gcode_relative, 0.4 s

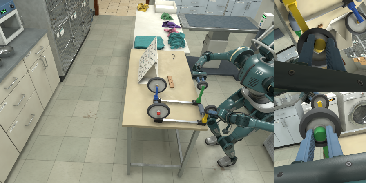R 444 -72 997, 26 97 0, 97 -26 0, 22. L 522 222 996, 25 -81 -53, 74 -20 64, 22. Base. Camera 1199 917 1882, -19 -73 -66, -98 22 4

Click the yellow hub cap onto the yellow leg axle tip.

T1 G91 G1 X-0.8 Y-6.0 Z0.1 A0.0 B0.0 C0.0 S1.3
T2 G91 G1 X0.6 Y-0.5 Z0.0 A0.0 B0.0 C0.0 S0.8
